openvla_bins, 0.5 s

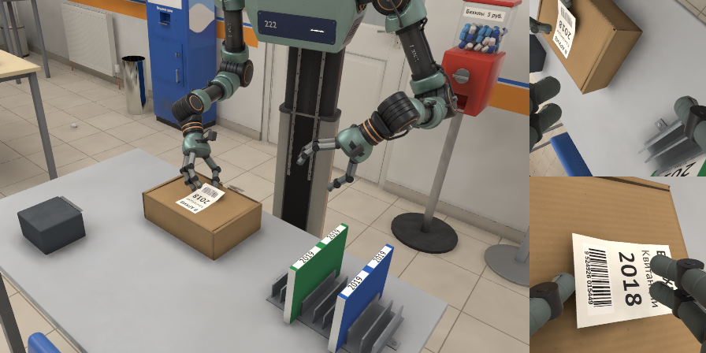R -164 23 1194, 24 93 -26, -61 -6 -79, 57, tips 0 -41 144, 12 32 147, -12 33 147. L 129 -11 1060, -70 55 45, 70 65 30, 88, tips 0 53 145, 12 -51 147, -12 -53 147. Base. Camera 732, 6 -87 -49

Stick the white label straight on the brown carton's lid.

125 135 129 183 146 94 105 128 134 130 128 128 128 128 128 128 128 128 128 128 128 128 178 128 128 128 128 128 128 128 128 128 128 128 128
